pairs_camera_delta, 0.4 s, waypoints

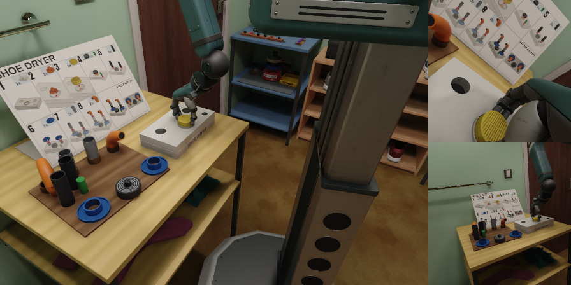R -94 -80 958, 0 80 59, -77 -38 52, 43, tips 15 17 124, 24 75 125, 7 75 125. Base. Camera 577, 2 -81 -59

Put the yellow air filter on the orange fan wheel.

position x=+0 y=+2 z=+2 rotation rx=+0.0 ry=-0.1 rz=+0.0 grip=-14 thumb thumb_x=+0 thumb_y=+1 thumb_z=+0 index index_x=+0 index_y=+0 index_z=+1 middle middle_x=+0 middle_y=-1 middle_z=+0
